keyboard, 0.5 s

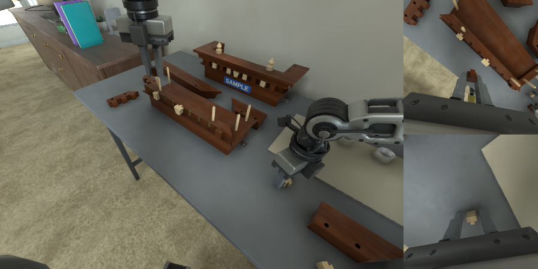R 220 409 232, 0 100 0, 89 0 46, 35. L -124 210 437, 0 100 0, 98 0 -21, 19. Base. Head 12 46. Camera 1227, 0 72 69, 100 0 0

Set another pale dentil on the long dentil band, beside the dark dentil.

R> r2 x35 L> a3 x19
